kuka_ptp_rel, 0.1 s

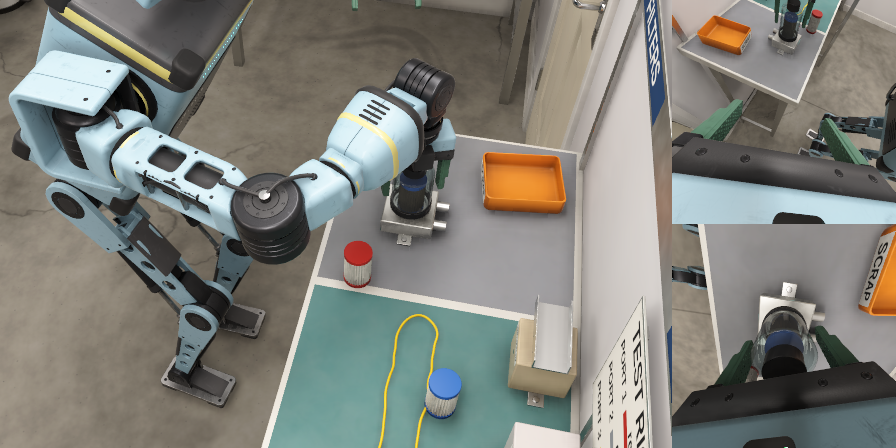R joints 119 20 -82 89 -90 98 -49, 526 -67 87, 0 -1 -100, 88 47 0, 83. L joints 45 55 22 132 -71 96 -20, 374 286 180, 28 -71 -64, -94 -35 -1, 110. Torso joints 392. Camera 673 -922 1028, -20 60 -77, 95 32 0

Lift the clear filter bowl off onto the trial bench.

R: PTP_REL {A1 -0.03, A2 -0.20, A3 0.04, A4 -0.34, A5 0.13, A6 0.25, A7 11.20}
